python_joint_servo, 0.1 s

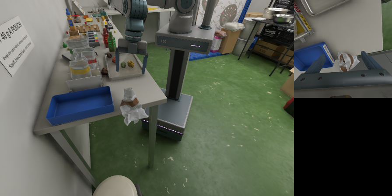R joints 61 85 88 111 82 -80 -158, 582 -82 944, 23 -4 -97, -46 88 -15, 100. Torso joints 597. Base. Camera 1029 191 1236, -69 -30 -66, -40 92 0
arm.servo_j([1.067, 1.486, 1.543, 1.935, 1.432, -1.401, -2.750])
arm.gripper.move(0.100)
torso.move(0.597)
base.move(0.000, 0.000, 0.000)

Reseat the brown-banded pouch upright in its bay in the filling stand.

arm.servo_j([0.993, 1.549, 1.541, 1.832, 1.394, -1.322, -2.789])
torso.move(0.604)
